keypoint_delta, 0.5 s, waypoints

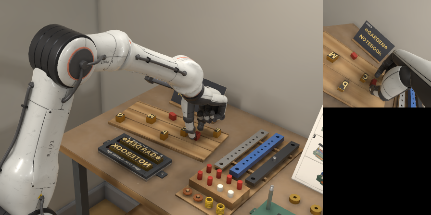R 128 828 1251, 1 100 3, 54 -3 84, 14, tips 22 42 177, 22 93 178, 9 62 105, -14 57 94, -30 55 85. Base. Camera 870, 1 52 86, 100 -3 0

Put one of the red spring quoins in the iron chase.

R500506500507499511493499488t500506500i500492500m500500500r500500500l500500500
